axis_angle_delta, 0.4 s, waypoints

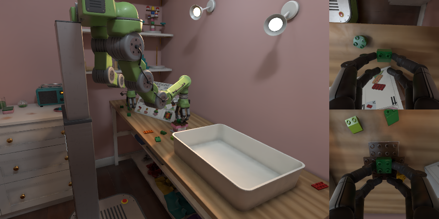R 535 38 90, 0 -1 -100, -2 100 -1, 27, tips 18 -21 147, 18 22 147, -18 13 145, -18 -12 145. L 351 547 53, 0 0 -100, 0 100 0, 28, tips 18 22 146, 18 -22 147, -18 -15 145, -18 14 145. Base. Camera -176 -1011 562, 46 84 -31, 88 -47 3

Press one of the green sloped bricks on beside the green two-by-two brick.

right position: 0.0 0.0 -0.1; gripper: 1.2; thumb: 0.0 0.7 -0.2; index: 0.0 -0.9 -0.2; middle: 0.0 0.0 0.0; ring: 0.0 -0.1 0.0
left position: 0.0 0.0 0.4; rotation: -0.74 0.63 0.23 0.2; gripper: 1.3; thumb: 0.0 -0.8 -0.2; index: 0.0 1.1 -0.3; middle: 0.0 0.3 -0.1; ring: 0.0 -0.4 -0.1
base: 0.0 0.0 0.0
